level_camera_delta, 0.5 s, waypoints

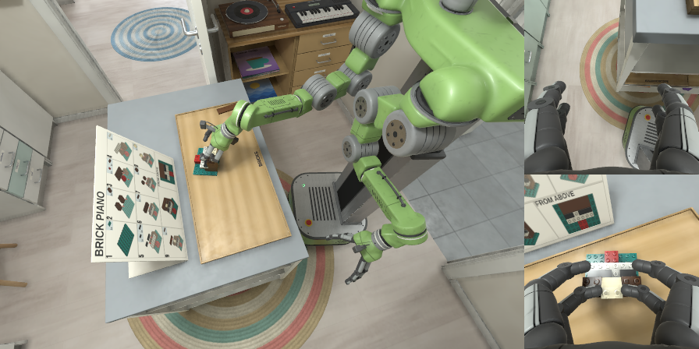R -202 739 508, -62 78 4, 5 -1 100, 53, tips 18 -35 134, 18 35 135, -18 20 130, -18 -21 130. L 279 845 135, -52 84 -18, -31 2 95, 126, tips 18 74 147, 18 -74 147, -18 -74 147, -18 74 147. Base. Camera 835, 1 88 48, 100 -1 0

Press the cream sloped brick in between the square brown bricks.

R500494500500500500497t500502498i500497496m500511501r500490501 L500500500500500500500 B500500500
